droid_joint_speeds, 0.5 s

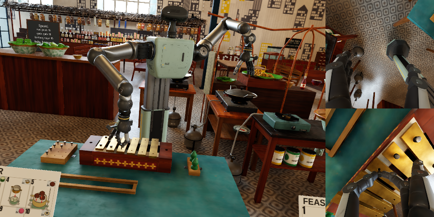R joints 81 65 -107 93 -69 -4 -83, 452 -442 934, -7 -2 -100, -94 -34 8, 5, tips 0 -13 143, 23 84 143, 0 10 145, -23 77 145. L joints 21 134 -11 127 -74 41 -150, 314 463 1305, 0 0 -100, 0 -100 0, 126, tips 0 76 145, 23 -74 147, 0 -74 147, -23 -74 147. Torso joints 890. Base. Camera 1542 -759 1517, -85 43 -31, 42 90 9

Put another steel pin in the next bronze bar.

[-0.02, -0.01, -0.01, -0.03, 0.03, 0.00, -0.01, 0.94, 0.000, -0.053, 0.029, 0.000, -0.013, 0.010, 0.000, 0.076, 0.052, 0.000, 0.000, 0.000, 0.00, 0.00, 0.00, 0.00, 0.00, 0.00, 0.00, 0.00, 0.000, 0.000, 0.000, 0.000, 0.000, 0.000, 0.000, 0.000, 0.000, 0.000, 0.000, 0.000, 0.000, 0.000, 0.000, 0.000]
